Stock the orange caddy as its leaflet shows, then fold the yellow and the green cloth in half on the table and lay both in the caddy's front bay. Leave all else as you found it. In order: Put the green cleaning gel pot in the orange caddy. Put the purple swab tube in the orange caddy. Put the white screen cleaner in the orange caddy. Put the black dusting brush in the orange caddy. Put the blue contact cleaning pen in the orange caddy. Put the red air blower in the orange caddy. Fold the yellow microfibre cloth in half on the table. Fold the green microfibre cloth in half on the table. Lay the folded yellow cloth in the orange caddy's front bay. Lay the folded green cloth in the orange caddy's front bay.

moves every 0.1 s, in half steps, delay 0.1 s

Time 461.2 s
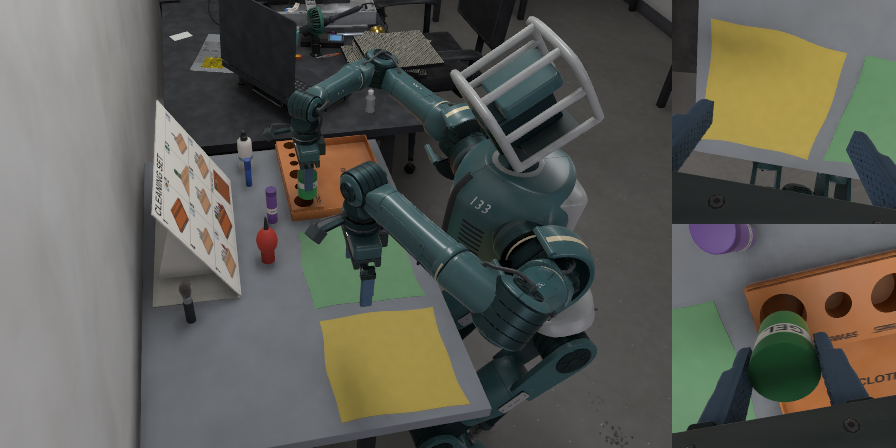C542 R484756572500600500479500598048e528711632 L512722459500600500482500598110e561678403

R490514498
R483528497
R487530497
R496524500
R500526500
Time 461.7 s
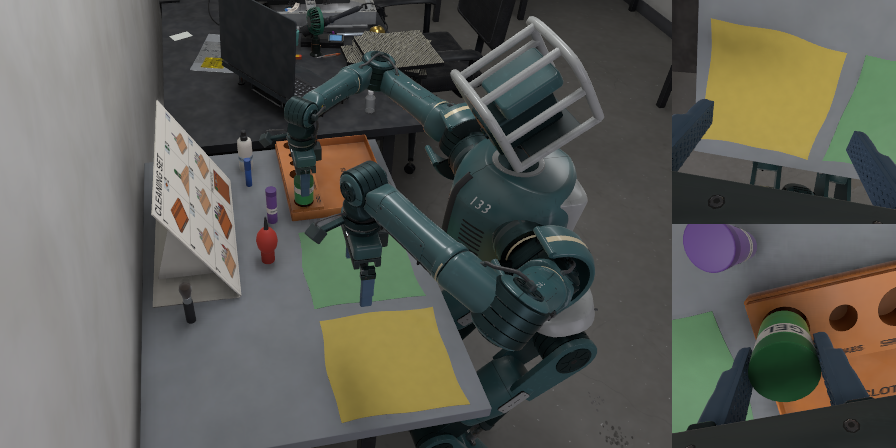C542 R481761572500600500479500598048e527712631 L512722459500600500482500598110e561678403

R500532500
R500536500
R502534499
R502520499
R500506500
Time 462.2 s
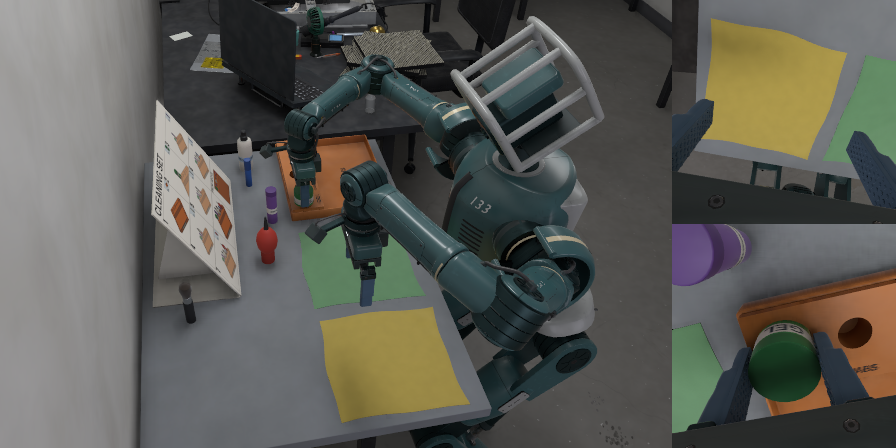C542 R481769572500600500479500598048e527715632 L512722459500600500482500598110e561678403

hold
hold
R500506500500500500510
hold
hold
hold
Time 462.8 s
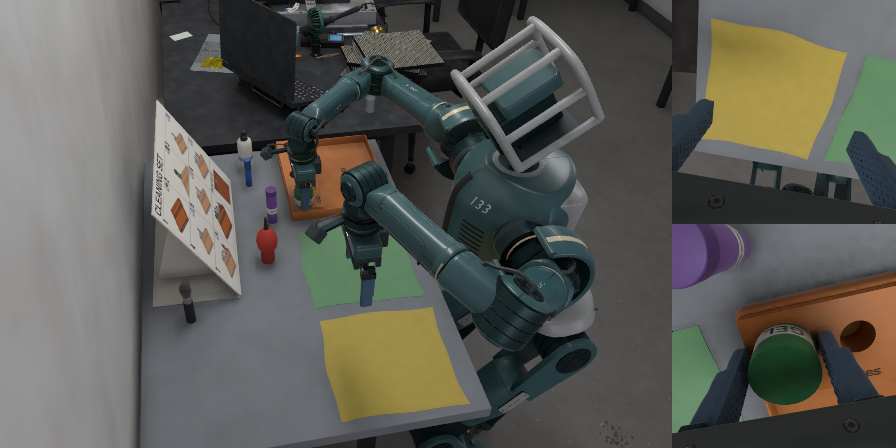C542 R481770572500600500479500598058e527715632 L512722459500600500482500598110e561678403

R500486500
R500464500
R491440496500506500500e494474492
R476422488500514500500
R458426479502524499500
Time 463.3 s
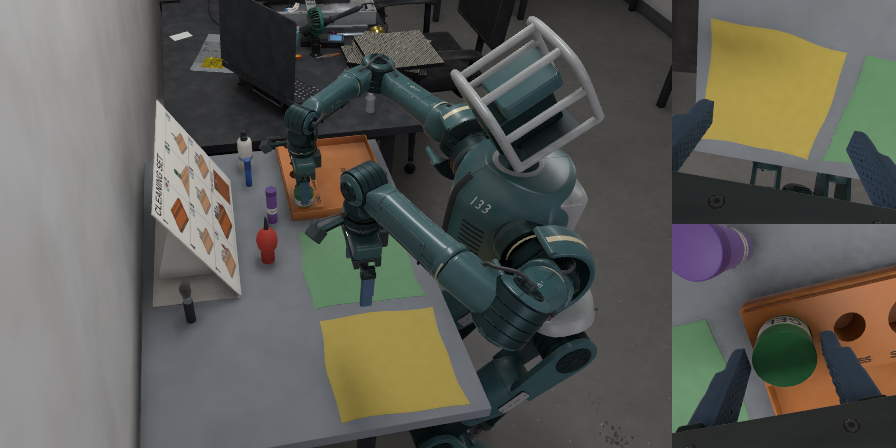C542 R480760571500600500482500598058e525710630 L512722459500600500482500598110e561678403

R437446469502536499500
R433470465500540500503
R444492470501534502500
R464504482501522502500
hold
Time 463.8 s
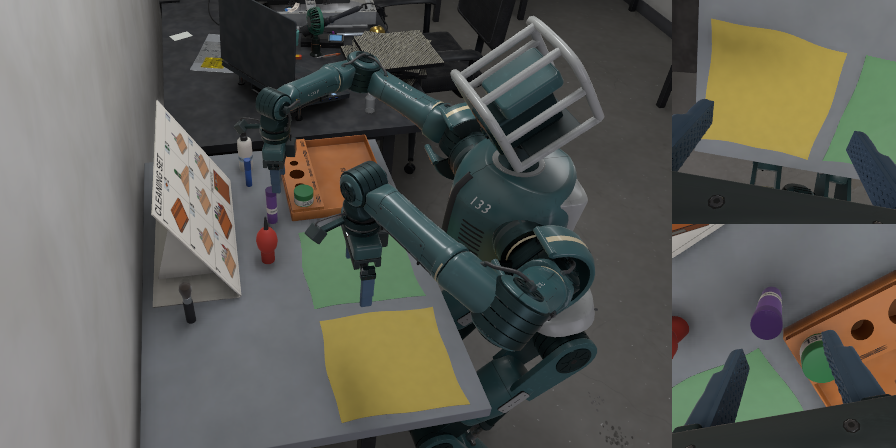C542 R465750563501600500513500599061e515706618 L512722459500600500482500598110e561678403

hold
hold
hold
hold
R492524497500500500484
